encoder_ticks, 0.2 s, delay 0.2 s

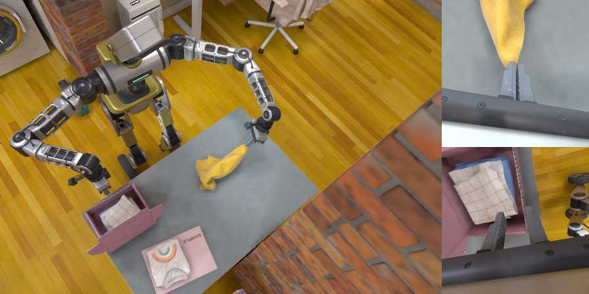R joints 76 76 -65 114 86 -96 -56, 404 -354 172, 15 -3 -99, -99 -5 -15, 30. L joints 93 47 -99 62 120 -80 72, 547 286 125, -1 -43 -90, -87 45 -20, 2. Torso joints 435. Base. Camera 964 -306 1546, -30 30 -90, 57 81 8
2918,2911,1310,3350,3022,950,1416,30,3105,2588,924,2758,3412,1141,2865,2,435,0,0,2048

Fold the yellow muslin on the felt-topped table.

2918,2911,1310,3350,3021,950,1416,30,3063,2590,924,2742,3414,1173,2896,0,435,0,0,2048
